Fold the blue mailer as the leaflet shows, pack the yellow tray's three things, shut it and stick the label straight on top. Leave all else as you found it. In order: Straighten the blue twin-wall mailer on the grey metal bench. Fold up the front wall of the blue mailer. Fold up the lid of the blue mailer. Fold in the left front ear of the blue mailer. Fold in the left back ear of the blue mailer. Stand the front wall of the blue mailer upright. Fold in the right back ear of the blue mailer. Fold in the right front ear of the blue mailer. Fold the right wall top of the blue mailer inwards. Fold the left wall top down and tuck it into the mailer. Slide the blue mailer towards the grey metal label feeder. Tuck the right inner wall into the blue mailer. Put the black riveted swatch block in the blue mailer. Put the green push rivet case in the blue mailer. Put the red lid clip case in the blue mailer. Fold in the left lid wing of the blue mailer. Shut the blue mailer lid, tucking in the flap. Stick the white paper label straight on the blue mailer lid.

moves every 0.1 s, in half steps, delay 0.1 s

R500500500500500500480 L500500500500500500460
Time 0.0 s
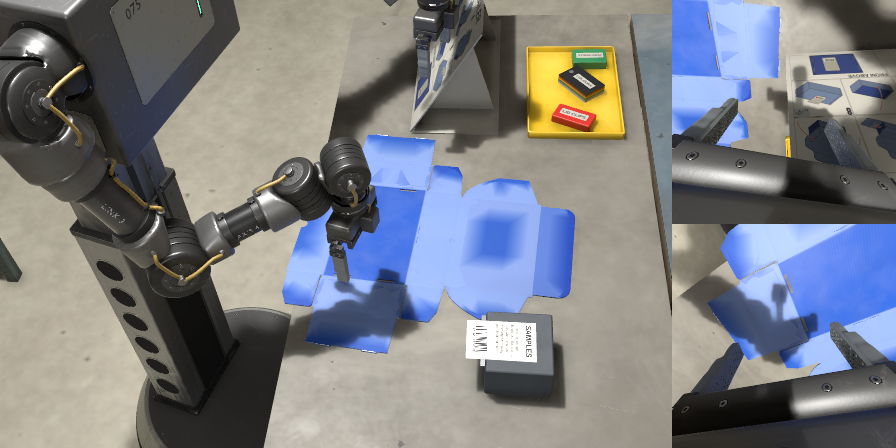C548 R481785488500600500540500592110e410750463 L525761591500600500540500592110e502667641

R506496497498494492500 L492500491497508501460
R516488493492484482500 L480502475491522504460
R525478489488474468500 L462502453483540506460
R530472487486466460500 L448502433475554507460
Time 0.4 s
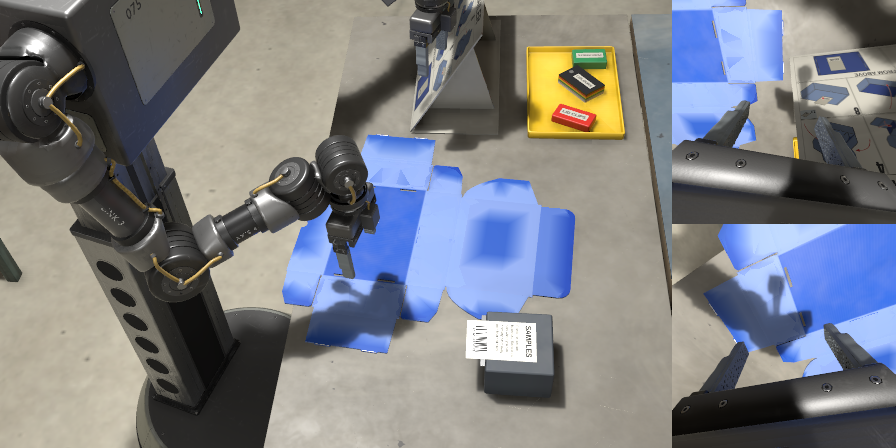C548 R483784487508600497534500594090e410750460 L522761588498600496548504587076e502667641

R535464488483458453500 L436502422469564505463
R538458490480450450500 L432504417466566503500
R539454492477444448500 L433504420462566501500
R533454498479442449500 L435504421460564498500
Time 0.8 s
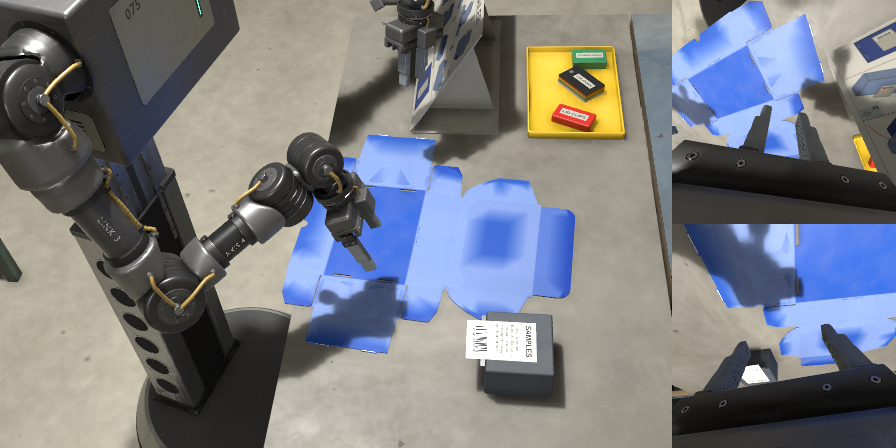C548 R490777485540591492506506600090e410749445 L510762573490597479579521558032e501669641

R525456501480446454500 L440502428461558496500
R517462503482450462500 L449502436465548493500e498512499
R514468503483456469500 L454500444469542494500
R510474506483458474500 L458500448470538492500
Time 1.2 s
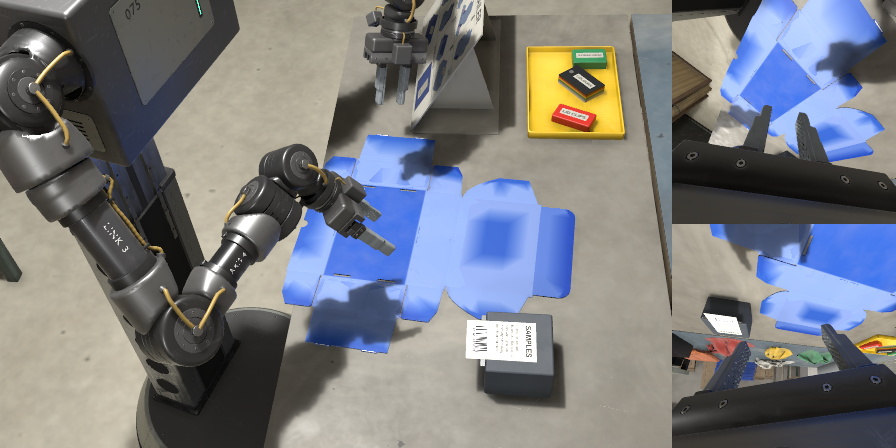C548 R495769485566575500475522594090e421737418 L499762560482590461594527519032e500672642

R506476506482458476500e631342444 L458500453469536489500
R501478505482458478500e625344479 L460500454469534489500
R499478502478452478500e601370505 L455500449464538486500
R496478500473446475500e555418501 L447500440457542482500
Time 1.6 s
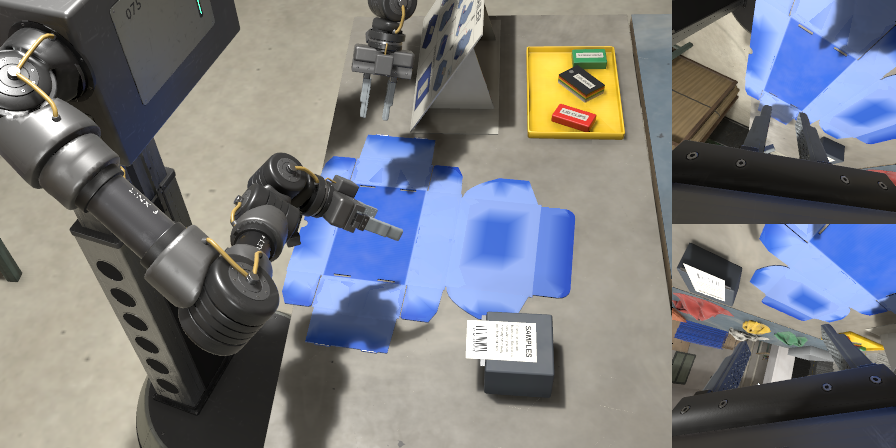C548 R496764486576564512455538581090e446708407 L491762550476583449597522491032e500675641

R491480495470442476500e501468478 L445500436453544478500
R490482494468442479500e466492451 L444498433451540472500
R487486490464442482500e454490435 L445498431447538467500
R484492488462442485500e456482436 L441500429443538463500
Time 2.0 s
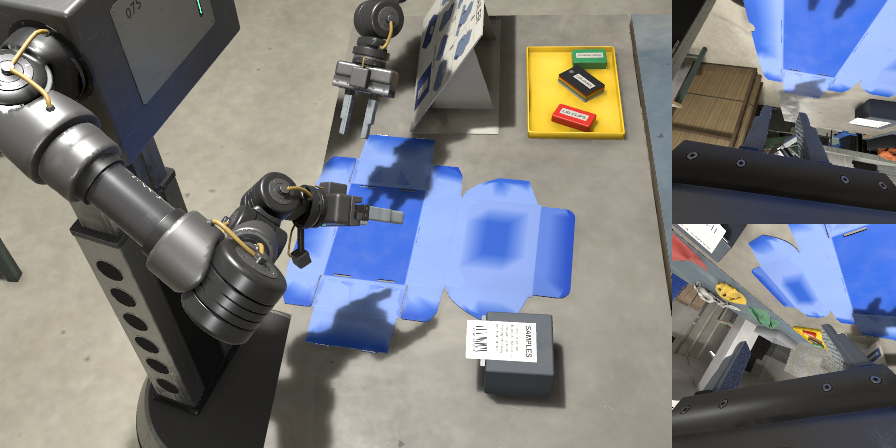C548 R495760485577557529437560549090e450697403 L481762538472568433592498460032e500682639

R479496484458440492500e465464441 L447500435444534461500
R479500476454438496500e475446447 L453500441445526459500
R475504463448438502500e493426459 L458498444447520456500
R474508453443442507500e510422478 L458498444445516450500
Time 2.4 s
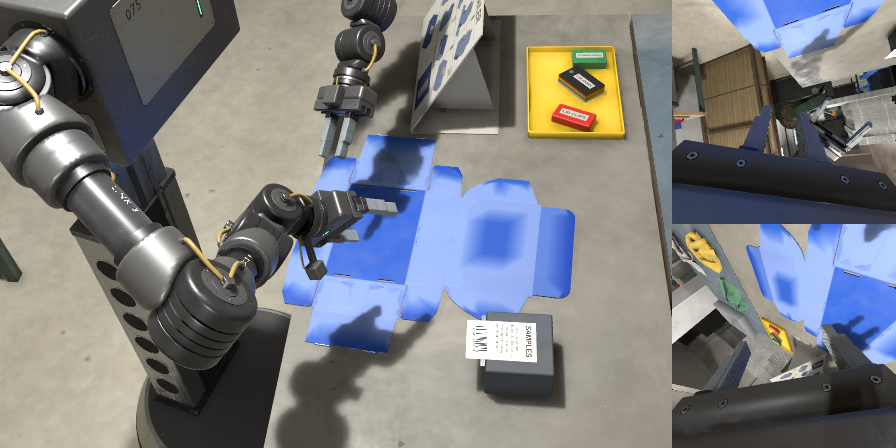C548 R491760482566563541430572502090e443692392 L471762526471548417576459450032e499693636

R475508444443450511500e529412498 L462498446447512447500
R477508440445458515500 L467500453452506447500
R479506432445466519500 L472498456455498446500
R479502421439470522500e560404548 L474498457455494442500
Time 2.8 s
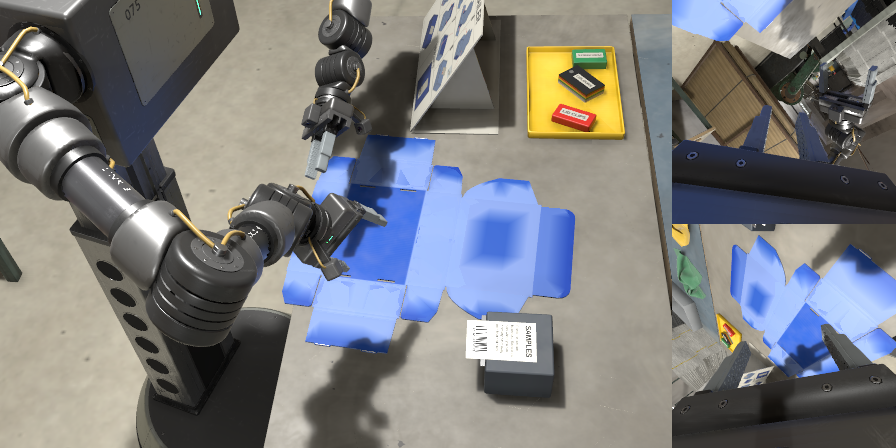C548 R486761471548581534433559455090e447676390 L464762515478527406551422465032e494706632

R478494409434474527500e564406565 L476500458456488436500
R477488399432480530500e564412581 L477500459462482434500
R480482403437488529500e556434578 L479500467471480442500
R483482417447496525500e541458565 L485500478479484456500
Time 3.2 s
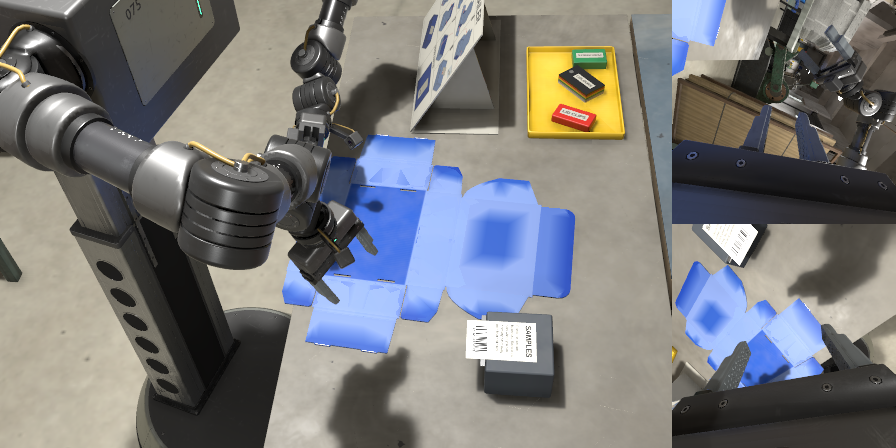C548 R481760454529596503436521426090e458658400 L460762507493506400515401493032e486720627

R491486447465500517500 L493500489489490475500
R497494473
L501500498499498497500
R500500500498500499500
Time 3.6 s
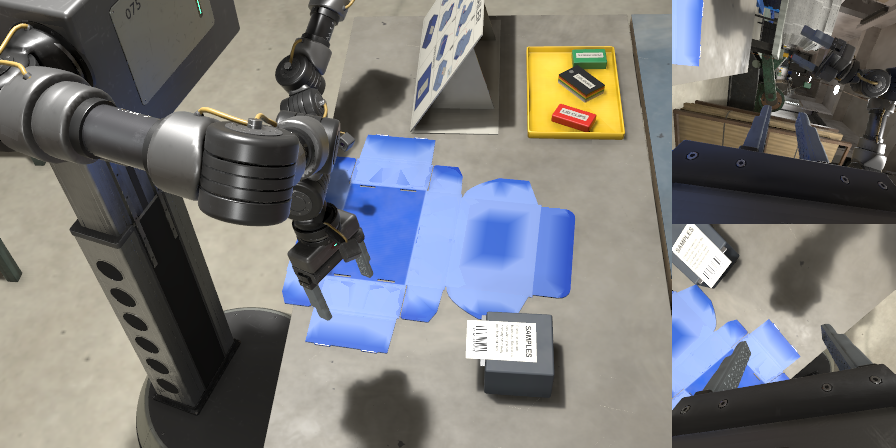C548 R479758444520597484435500424090e463652409 L458762505499500400500400500032e480727623

hold
hold
hold
hold
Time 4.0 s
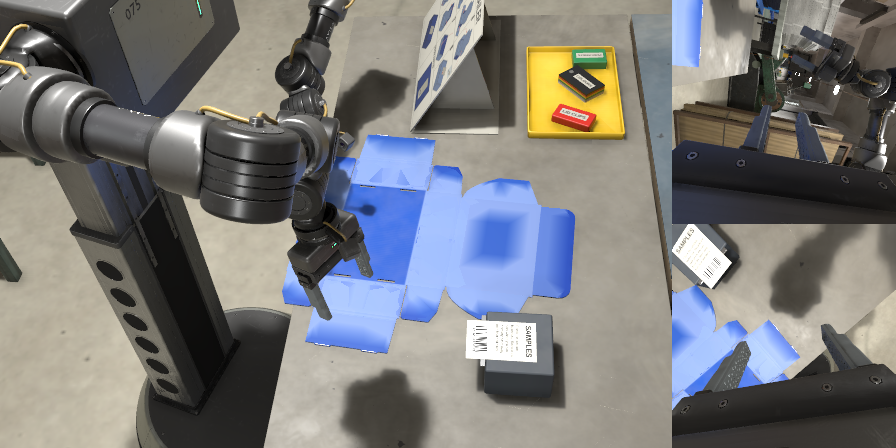C548 R479758445520597483436500424090e463652409 L458762505500500400500400500032e480727623

B497500496
B489500486
B479501472
R493498500 L494498499 B468501458
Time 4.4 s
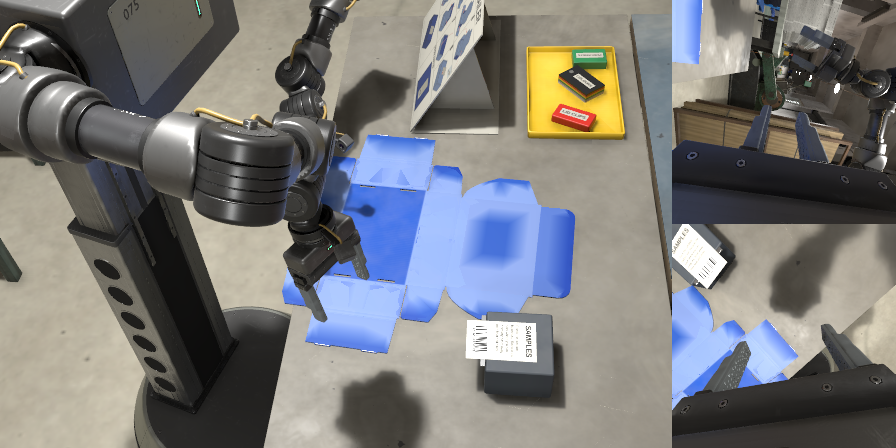C548 R476759444519597483434500425090e460652409 L456762505497500400500400500032e480727623

B459502447
R491496499 B451503438
B445504429
R497498501 B441504425
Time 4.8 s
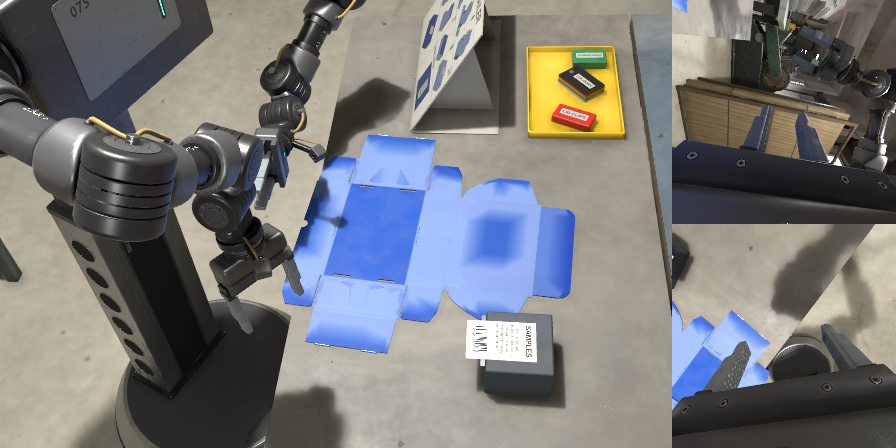C548 R446758439516597480423500437090e429652407 L436762502481500402500400500032e479727616

B439504423
B438504421
L499500502 B438505420
B442504425
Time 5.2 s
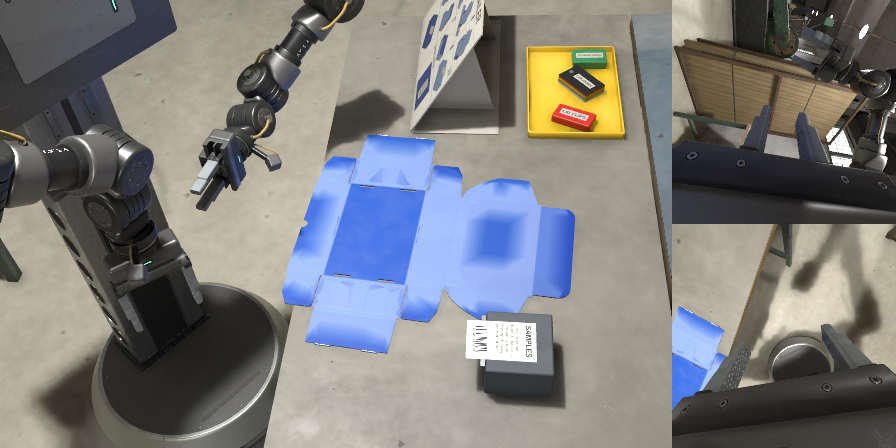C548 R404758442512597477410500456090e381652414 L409762506460500408500400500032e476727607

B447504432
B454503442
B461502451
R506502497 L505500499 B469502463
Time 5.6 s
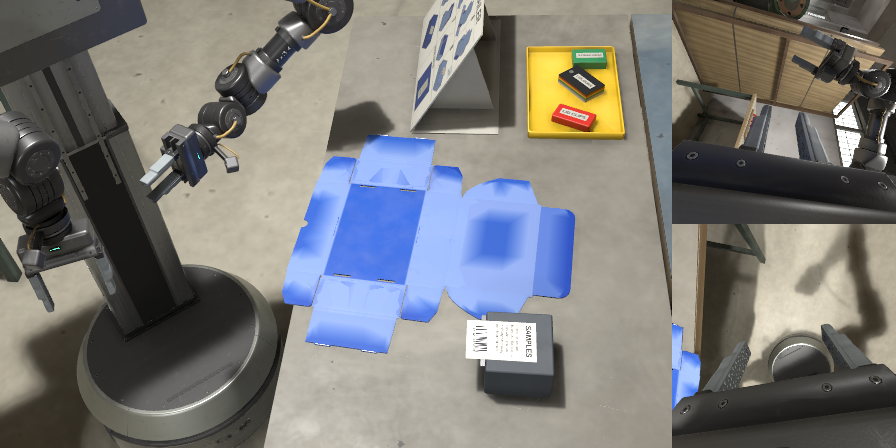C548 R369758452507596475404500474090e340652430 L386762513443500418500400500032e472727599

B480501474
R504502498 L503500499 B490501488
B499501501
B504501510
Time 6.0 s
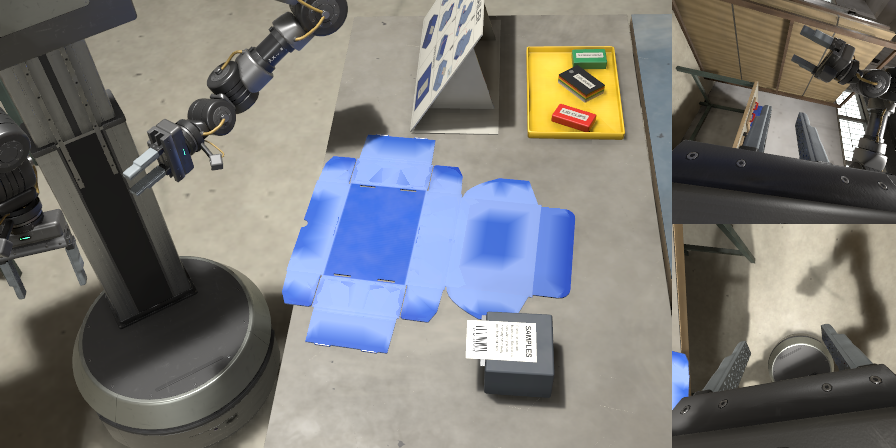C548 R358758457506596474402500479090e324652438 L379761518438500421500400500032e470727597

B507501518
R503500499 B508501527
R501498503 L501500503 B511501535
B513501544
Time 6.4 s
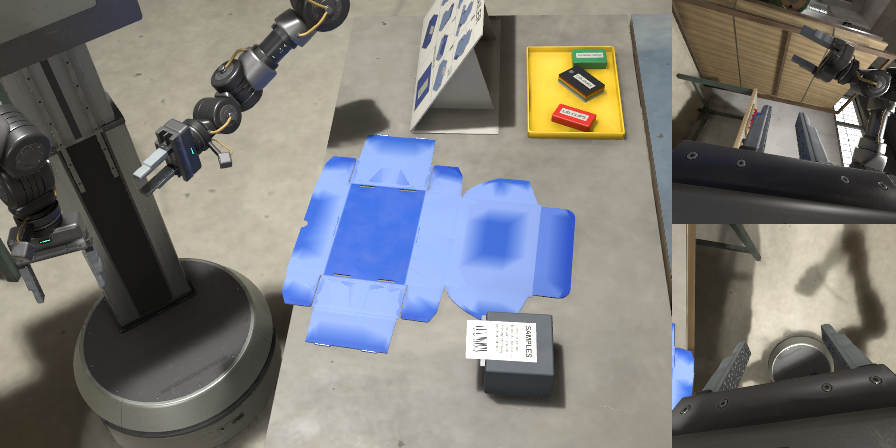C548 R368758455507597475404500473090e333652436 L385762517443500418500400500032e469727602

B516501552
R505502499 B517502559
L503500499 B520502566
B521502570
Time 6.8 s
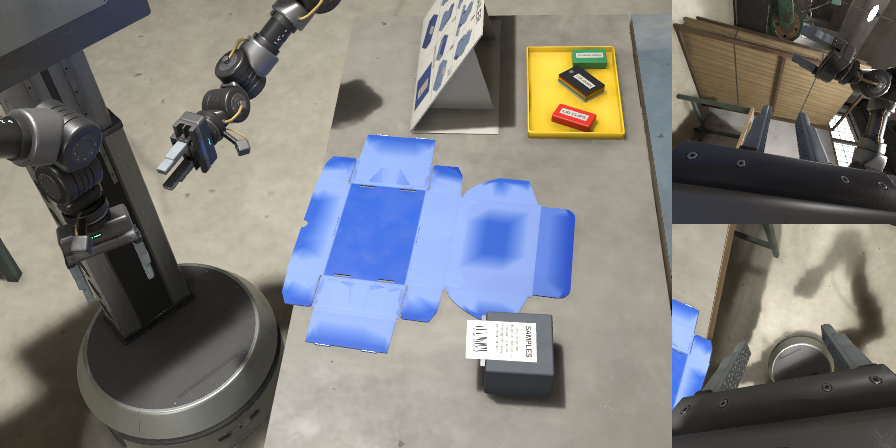C548 R391758456511597476409500458090e357652432 L397762520458500409500400500032e467727616

B522502574
B523502579
B524502582
R502500501 B524503584
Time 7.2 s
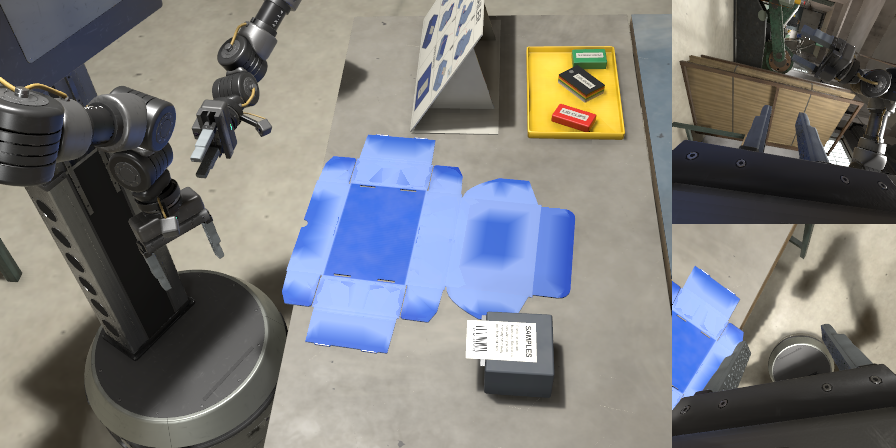C548 R420758463516597479421500439090e392652431 L412762527479500402500400500032e459727635

B525503586
B525503585
B524503581
B523503578
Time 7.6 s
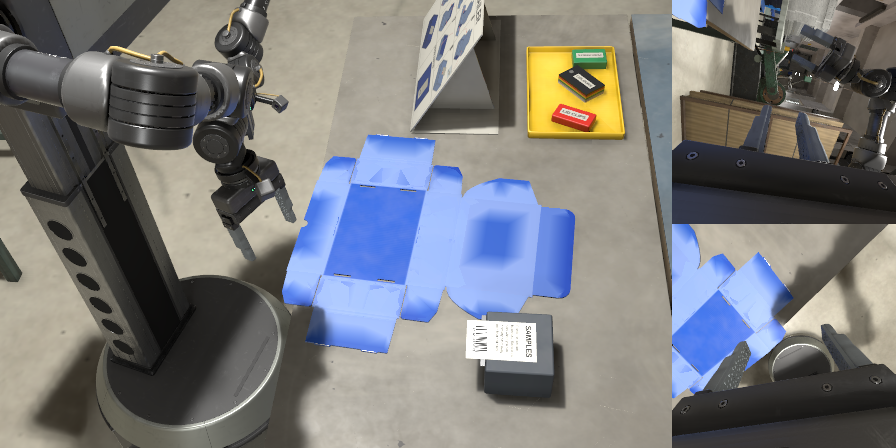C548 R451758479521597484439500421090e432652441 L427762538504500400500400500032e446727655

B522502576
B521502571
B519502567
B518502563
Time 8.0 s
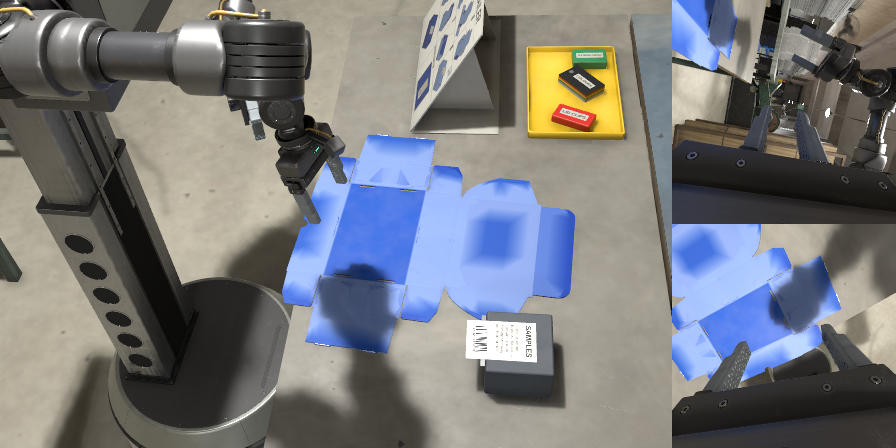C548 R474758498524597489457500409090e464652457 L438762551526500403500400500032e430727669

B516502555
R498498499 B514502548
B511502539
R498498496 B509501531
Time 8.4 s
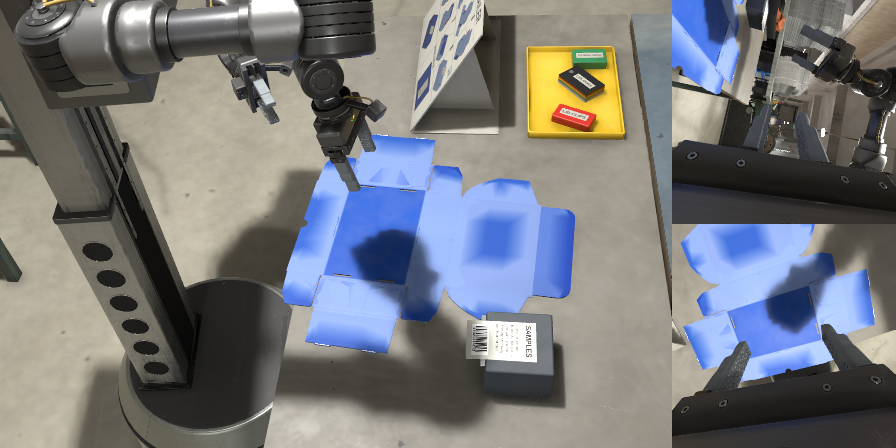C548 R488758515525597493472500404090e486652474 L444762561541500409500400500032e416727677

R498500496 B506501523
B504501516
R498500496 L499500497
hold
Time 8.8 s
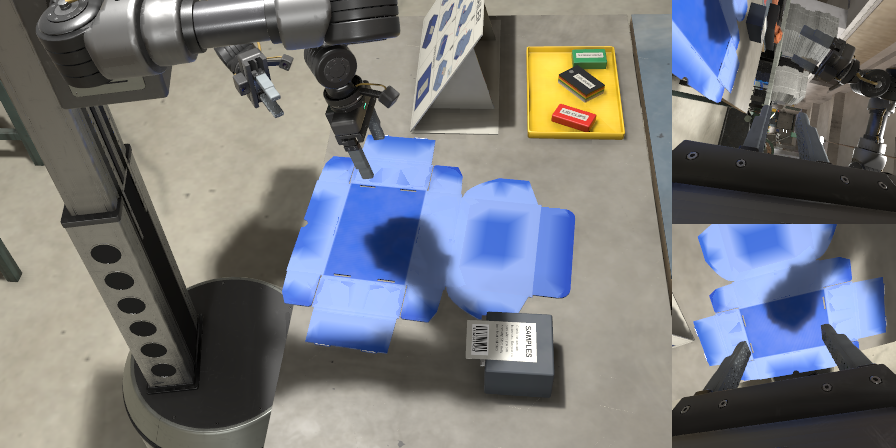C548 R492758521525597494478500403090e493652482 L445762565546500411500400500032e411727680

hold
hold
hold
hold
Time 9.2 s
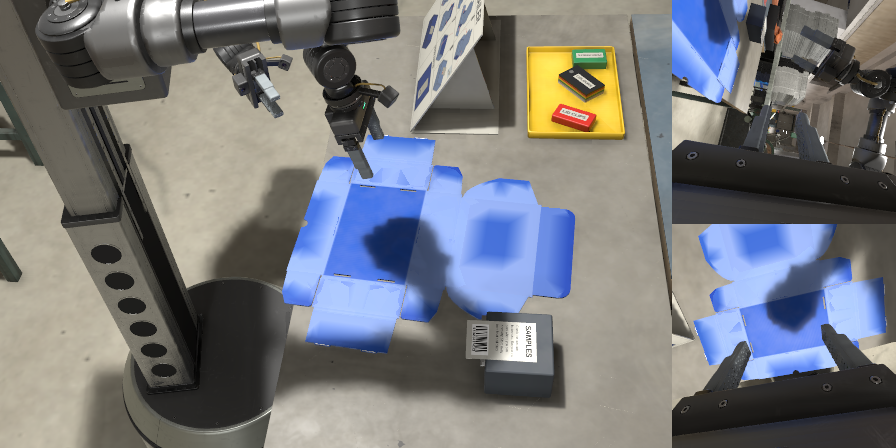C548 R492758521526596494478500402090e494652482 L445762565546500411500400500032e410727680

hold
R500500500
hold
R500500500
hold
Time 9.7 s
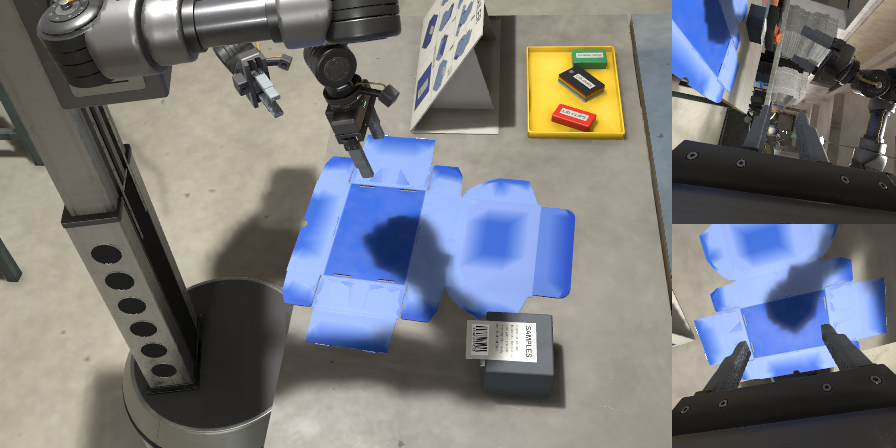C548 R492758521526597494478500402090e494652482 L445762565546500411500400500032e410727680

R500502500 L500502500 B500500500
R500510500e500510500 L500510500e500510500
R500524500e500524500 L500524500e500526500
R498542499e500542500 L500540500e500542500
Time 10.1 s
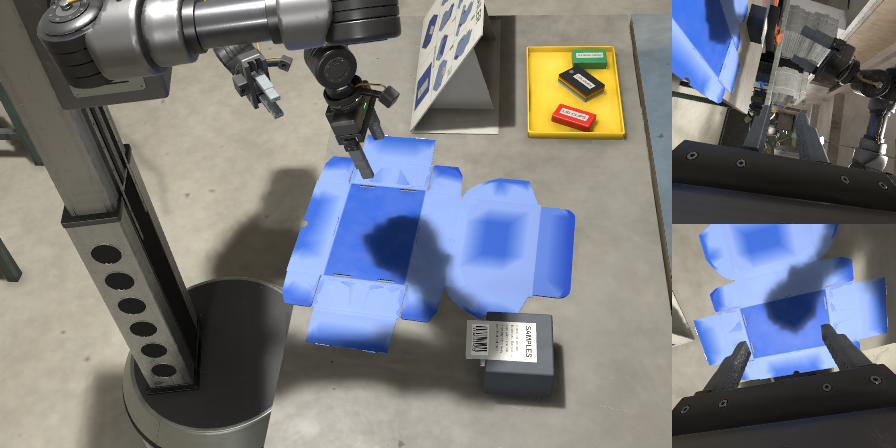C548 R492759521526597494478500402090e494653482 L445763565546500411500400500032e410728680

R500554500e500554500 L500554500e499550497
R500558500e500558500 L500558500e498552496
R502554501e500552500 L500554500e499550497
R500548500e500548500 L500548500e500548500
